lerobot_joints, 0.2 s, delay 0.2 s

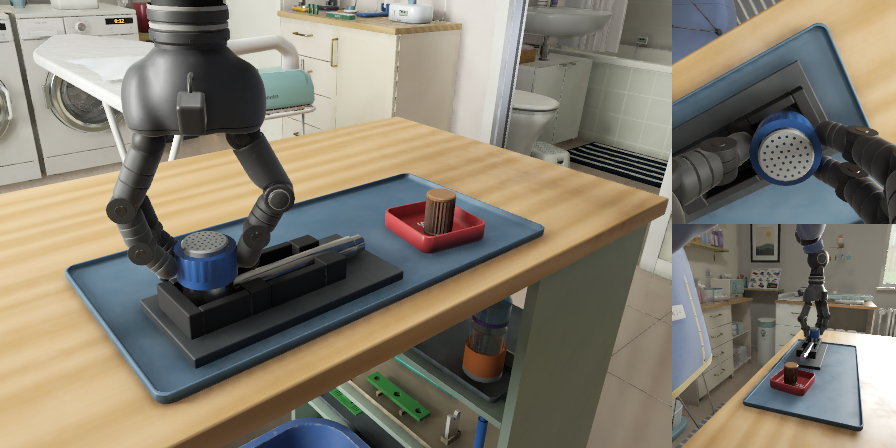R joints 122 5 -101 111 -71 26 153, 571 176 81, 0 0 -100, 71 70 0, 47, tips 0 -35 177, 15 34 178, -15 33 178. Torso joints 465. Camera 208 477 321, 54 -73 -42, -80 -60 2
{"j1.pos": 121.8, "j2.pos": 5.1, "j3.pos": -101.1, "j4.pos": 110.8, "j5.pos": -70.7, "j6.pos": 26.4, "j7.pos": 152.7, "grip.pos": 31, "thumb_x.pos": 0.0, "thumb_y.pos": -35.5, "thumb_z.pos": 176.6, "index_x.pos": 15.2, "index_y.pos": 34.3, "index_z.pos": 177.8, "middle_x.pos": -15.2, "middle_y.pos": 33.1, "middle_z.pos": 177.8, "t1.pos": 465.0}

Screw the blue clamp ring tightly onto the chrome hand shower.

{"j1.pos": 122.2, "j2.pos": 4.8, "j3.pos": -101.4, "j4.pos": 110.7, "j5.pos": -70.5, "j6.pos": 26.6, "j7.pos": 146.3, "grip.pos": 36, "thumb_x.pos": 0.0, "thumb_y.pos": -39.0, "thumb_z.pos": 176.7, "index_x.pos": 15.2, "index_y.pos": 38.7, "index_z.pos": 177.9, "middle_x.pos": -15.2, "middle_y.pos": 38.3, "middle_z.pos": 177.9, "t1.pos": 464.9}
